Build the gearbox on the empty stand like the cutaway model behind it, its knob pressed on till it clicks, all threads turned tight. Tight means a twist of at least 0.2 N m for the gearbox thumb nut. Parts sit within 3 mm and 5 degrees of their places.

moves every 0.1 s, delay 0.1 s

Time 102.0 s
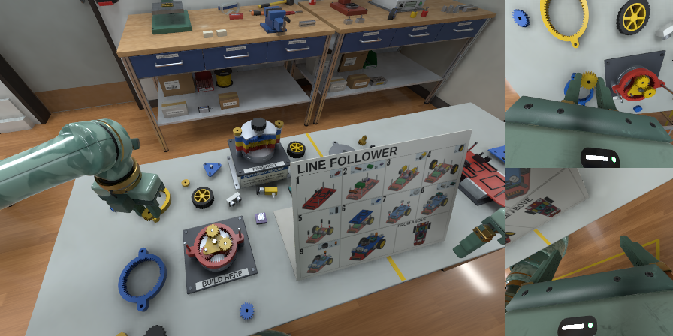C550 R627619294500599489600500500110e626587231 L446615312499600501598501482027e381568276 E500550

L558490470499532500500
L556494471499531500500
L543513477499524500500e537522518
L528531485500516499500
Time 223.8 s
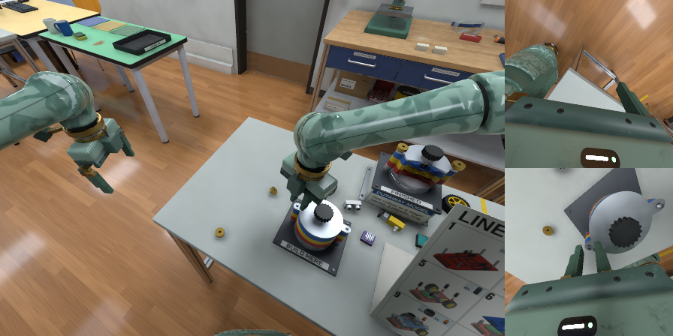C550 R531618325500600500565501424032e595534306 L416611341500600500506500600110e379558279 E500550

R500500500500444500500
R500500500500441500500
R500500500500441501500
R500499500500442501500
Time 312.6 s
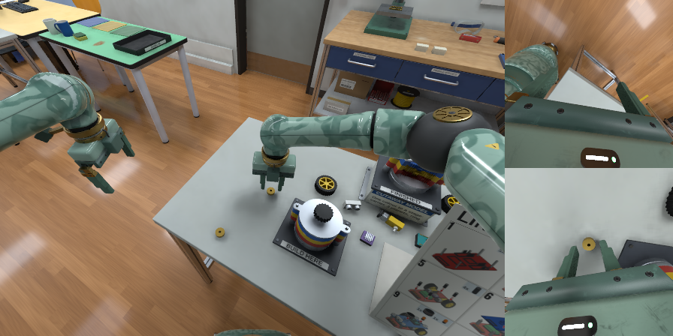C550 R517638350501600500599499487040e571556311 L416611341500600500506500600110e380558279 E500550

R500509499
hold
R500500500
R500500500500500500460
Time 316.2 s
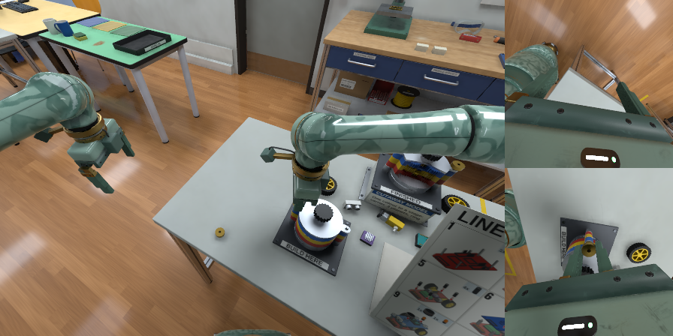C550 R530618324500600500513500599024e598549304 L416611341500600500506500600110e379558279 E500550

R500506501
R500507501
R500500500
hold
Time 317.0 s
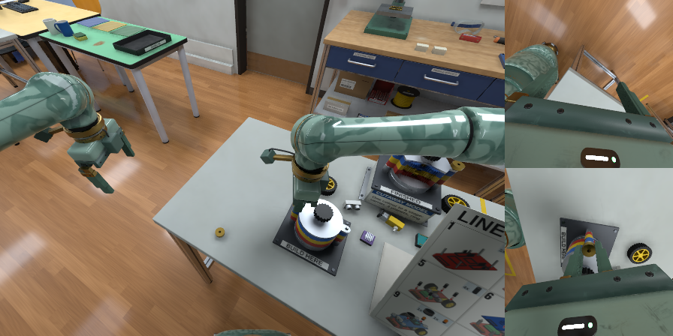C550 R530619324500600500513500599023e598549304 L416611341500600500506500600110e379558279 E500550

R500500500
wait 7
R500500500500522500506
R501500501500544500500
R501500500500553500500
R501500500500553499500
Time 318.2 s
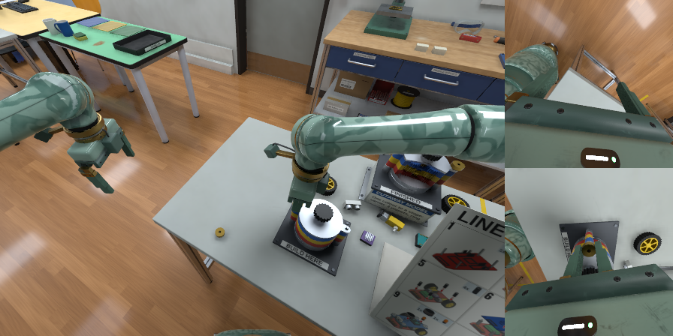C550 R530619324500600500543500590023e598547305 L416611341500600500506500600110e379558279 E500550

R501500500499554499500
R500500500500553500500
R500500500500553500500
R500500500500553499500
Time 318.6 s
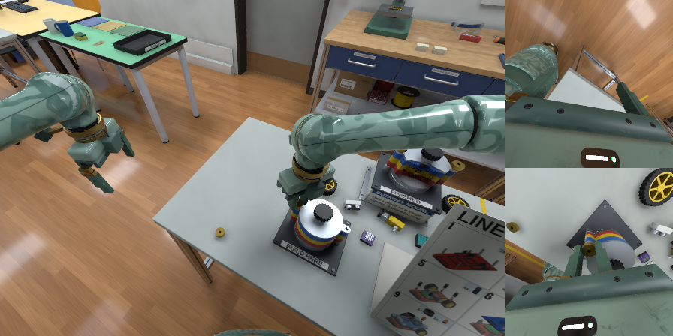C550 R530619325500600500594500534023e597543305 L416611341500600500506500600110e380558279 E500550

R500500500500554499500
R500500500500551500500
R500500500500539500500
R500500500500526500500
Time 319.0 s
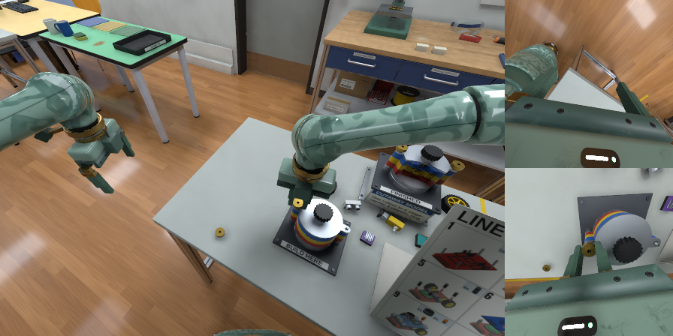C550 R530619325500600500591500459023e596539306 L416611341500600500506500600110e379558279 E500550

R500500500500519500500
R500500500500517500500
R500500500500517500500
R500500500500516499500
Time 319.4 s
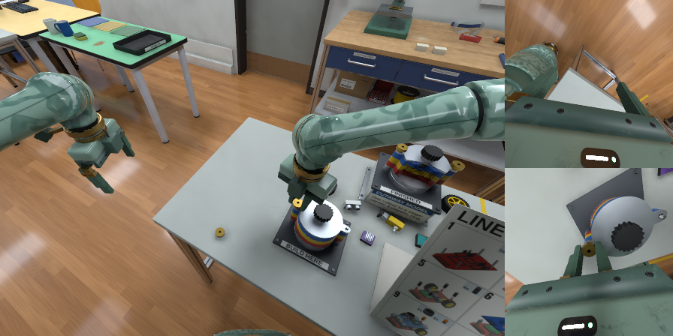C550 R530619324500600500573500431023e595537306 L416611341500600500506500600110e379558279 E500550

R500500500500510499500
R500500500500500500510
R499500500500477500509
R499500500500455500500
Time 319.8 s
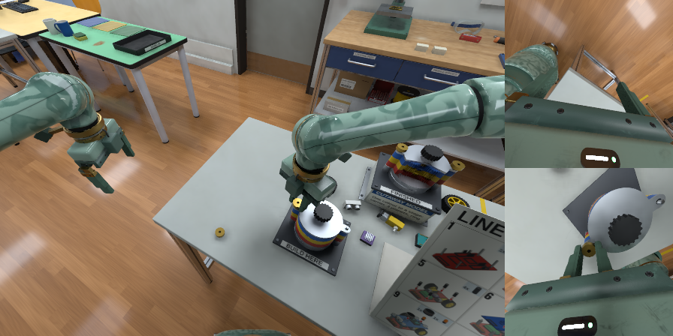C550 R530619324500600500562500422023e595536306 L416611341500600500506500600110e380558279 E500550

R500500499500445500500
R501499499500443501500
R500500499500442501500
R500500500500443500500
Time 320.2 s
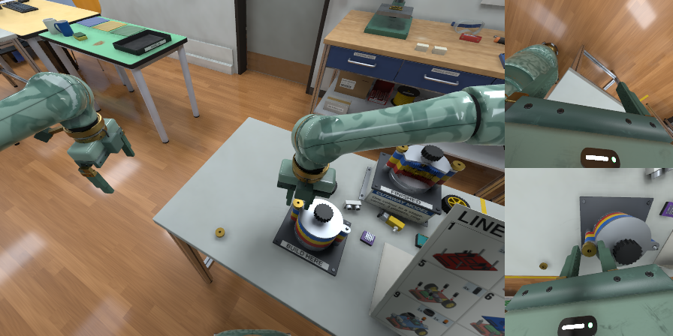C550 R530619324500600500599500483032e596540306 L416611341500600500506500600110e380558279 E500550

R500500500500443500500
R500499500500443500500
R500500500500443501500
R500500499500443501500
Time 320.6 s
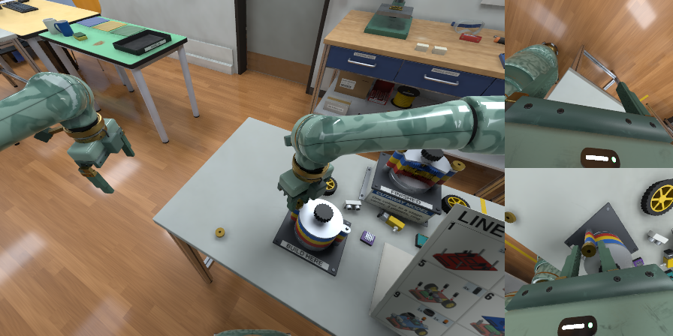C550 R530619324500600500578500562032e597544305 L416611341500600500506500600110e379558279 E500550

R500500500501443500500
R500499500501442500500
R500499499500443500500
R500500499500443501500
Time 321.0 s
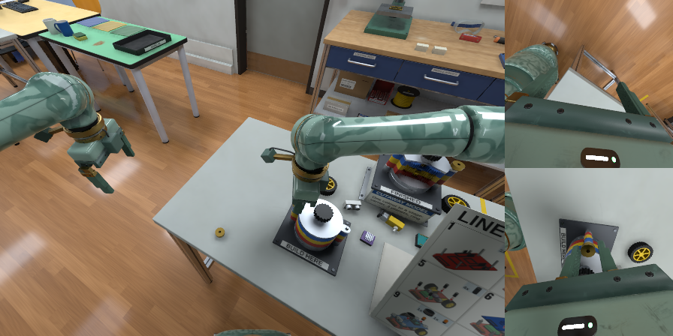C550 R530619325500600500505500600032e598549304 L416611341500600500506500600110e379558279 E500550

R500500500500443501500
R500500500500444500500
R500500500501443500500
R500499500501443501500e501514496
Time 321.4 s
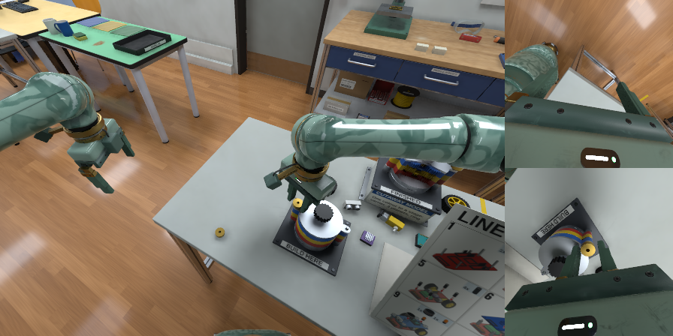C550 R530619324500600499429501571032e598553303 L416611341500600500506500600110e379558279 E500550

R500499499500443501500
R500500499500443500500
R500500500500443500500
R500500500500446501500
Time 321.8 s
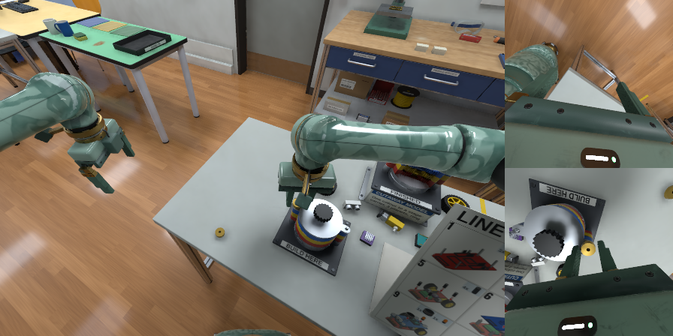C550 R530619325500600500400500495032e599558302 L416612341500600500506500600110e379558279 E500550

R500500499500466501500
R500500499501492500488
R500499500501521500500
R500499500500544500500
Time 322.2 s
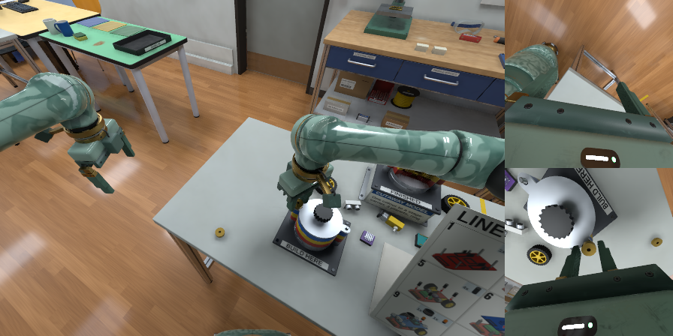C550 R530619324500600500415500448027e599561301 L416612341500600500506500600110e379558279 E500550

R500499500500555500500
R500499499500558499500
R500499499499557499495
R499499499499557500500
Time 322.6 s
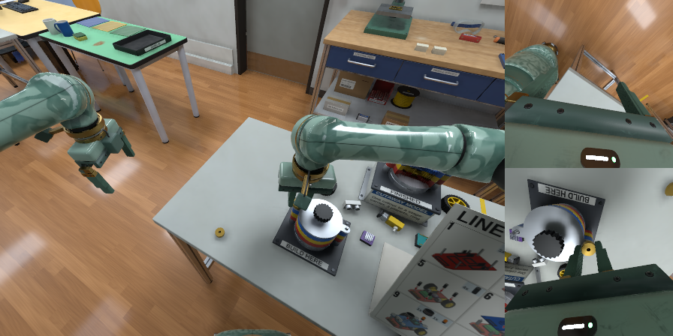C550 R530619325500600500402500518024e599557302 L416612341500600500506500600110e379558279 E500550

R499499499500557500500
R499499499500557500500
R499499499500557500500
R498499500500558499500
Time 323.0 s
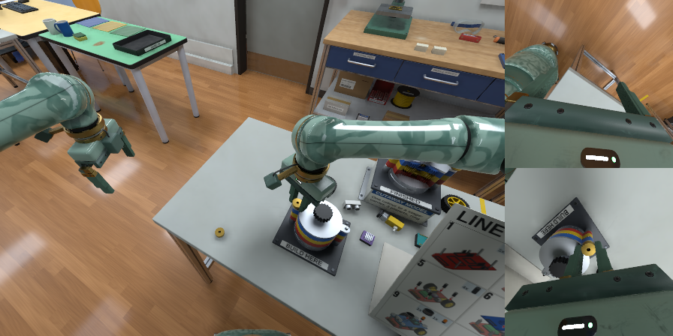C550 R530619325500600500448500585023e599553303 L416611341500600500506500600110e379558279 E500550

R498499500499558499500
R498499500500557500500
R498499501500557500500
R498499501500557500500
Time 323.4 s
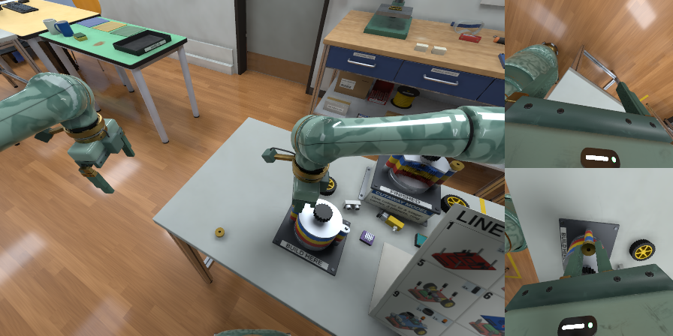C550 R530619324501600500529500596023e598548305 L416611341500600500506500600110e379558279 E500550

R498499502501557500500
R499499502501557500500
R499499502500557500500
R499499502500558499500
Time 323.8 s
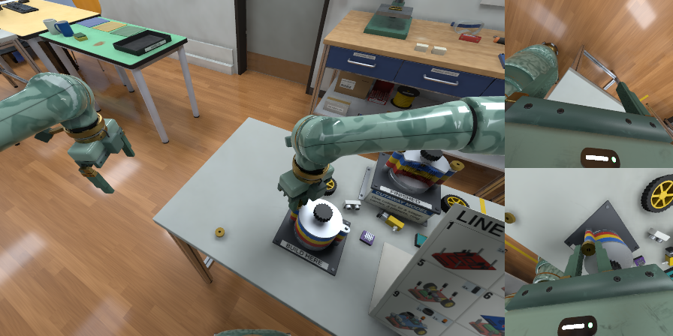C550 R530619324500600500590500543023e597544305 L416611341500600500506500600110e379558279 E500550

R499499502501558499500
R500499502501557499500
R500499502500556499500
R501499502500553499500
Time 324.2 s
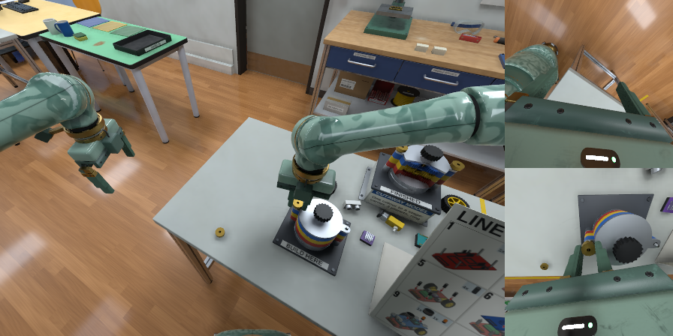C550 R530619324500600500592500460023e595539306 L416611341500600500506500600110e379558279 E500550

R501499502501535499500
hold
hold
hold
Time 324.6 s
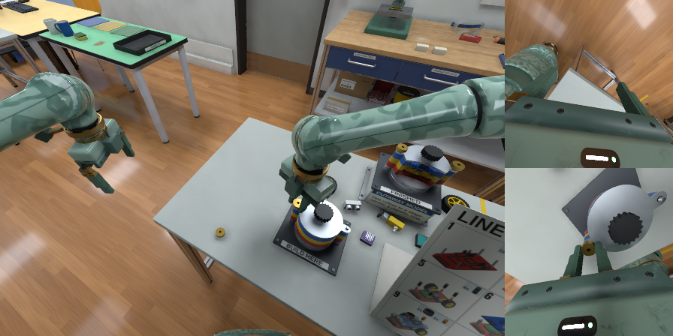C550 R530619324500600500561500421023e594536306 L416612341500600500506500600110e380558279 E500550

hold
R501499502500496499510
R501499502500476500509
R501499502501455500500
R501500499501444500500e506515498
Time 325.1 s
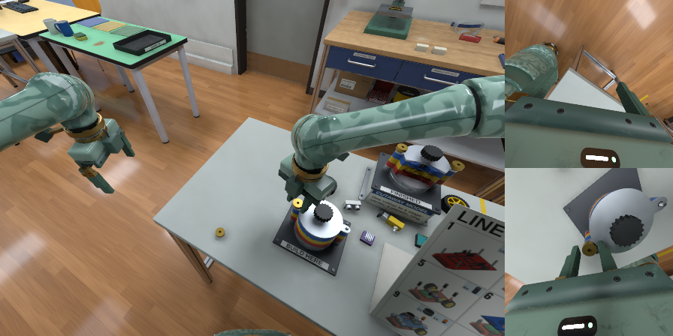C550 R530619325500600499571500429032e594536306 L416612341500600500506500600110e380558279 E500550

R500500499500442500500
R500500499500443501500
R500500500500443501500
R500500500500443500500
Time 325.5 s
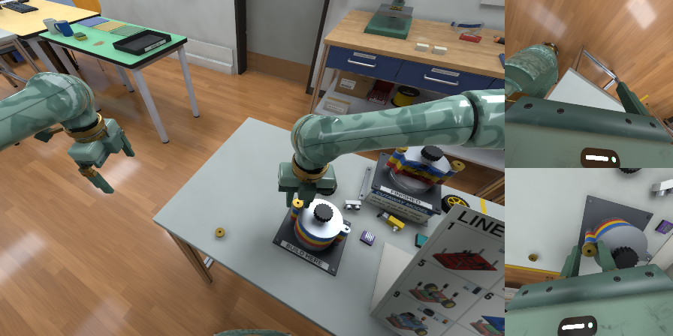C550 R530619324500600500600500505032e597542305 L416611341500600500506500600110e379558279 E500550

R500500500500443500500
R500499499500443501500
R500499499500443501500
R500500500501442501500
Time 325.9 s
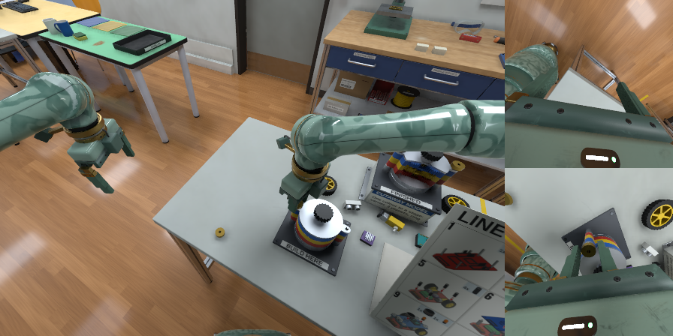C550 R530619324500600500564500577032e598546305 L416611341500600500506500600110e380558279 E500550

R500500500501443501500
R500500500500442500500
R500499500500442500500
R500500499501443500500
